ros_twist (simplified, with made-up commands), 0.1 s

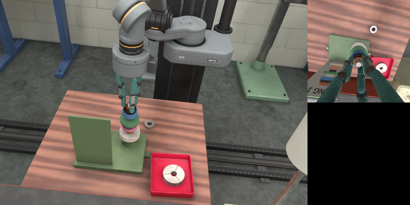R 527 -194 929, 0 0 -100, -78 63 0, 27. Base. Camera 1136 -118 1499, -74 0 -67, -7 99 8

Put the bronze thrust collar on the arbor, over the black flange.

twist: {linear: {x: 0.000, y: 0.000, z: 0.000}, angular: {x: 0.00, y: 0.00, z: 0.00}}
gripper: {position: 0.041}
cmd_vel: {linear: {x: 0.000, y: 0.000}, angular: {z: 0.00}}
